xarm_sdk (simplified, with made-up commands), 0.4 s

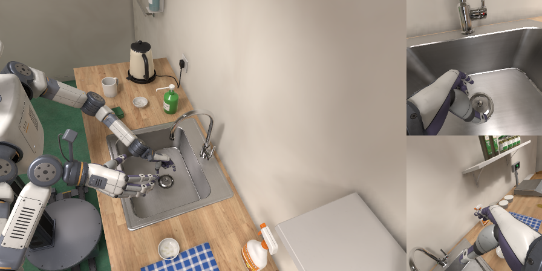R 472 -334 1387, 72 48 -50, 59 -80 8, 96, tips 15 -12 123, 21 106 124, 4 106 125, -13 107 122, -28 104 102. L 632 -29 816, 15 -46 -88, -95 -30 0, 56, tips 15 2 124, 15 -95 125, 6 -43 74, -10 -40 66, -22 -39 58. Base. Camera 454 -742 2032, 28 58 -76, 95 -27 14
right.set_servo_cartesian([472.4, -333.8, 1386.6, 171.4, -59.3, 43.8])
right.set_gripper_position(850)
right.move_thumb(14.9, -12.0, 123.1)
right.move_index(21.1, 105.7, 124.2)
right.move_middle(3.9, 106.4, 125.3)
right.move_ring(-12.5, 106.7, 121.6)
right.move_little(-28.1, 104.4, 102.2)
left.set_servo_cartesian([631.8, -29.3, 815.9, -179.8, -28.8, -72.4])
left.set_gripper_position(496)
left.move_thumb(14.6, 1.9, 124.3)
left.move_index(14.9, -95.1, 125.0)
left.move_middle(6.0, -43.2, 74.1)
left.move_ring(-9.9, -40.1, 65.6)
left.move_little(-21.6, -39.2, 58.0)
base.move(0.0, 0.0, 0.0)

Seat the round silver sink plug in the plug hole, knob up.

right.set_servo_cartesian([472.4, -333.5, 1386.6, 171.3, -59.3, 43.8])
right.move_index(21.1, 105.6, 124.3)
right.move_ring(-12.6, 106.7, 121.6)
left.set_servo_cartesian([633.7, 6.4, 903.8, -179.9, -28.8, -72.5])
left.set_gripper_position(484)
left.move_thumb(15.1, 1.4, 124.2)
left.move_index(14.9, -94.1, 125.0)
left.move_middle(6.0, -43.2, 74.4)
left.move_ring(-10.0, -39.9, 65.1)
left.move_little(-21.6, -39.2, 59.6)
base.move(0.0, -0.1, 0.0)
